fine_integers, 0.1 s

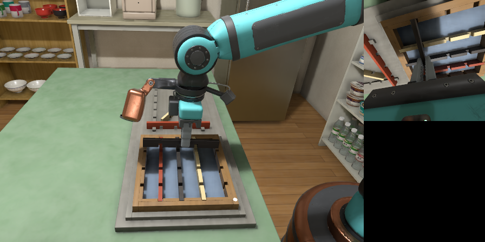R 677 250 873, 4 1 -100, -35 94 0, 7. Camera 544 765 1264, 23 -81 -53, -96 -29 4
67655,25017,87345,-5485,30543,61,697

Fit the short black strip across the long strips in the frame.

67643,25064,86598,-5338,30495,72,0
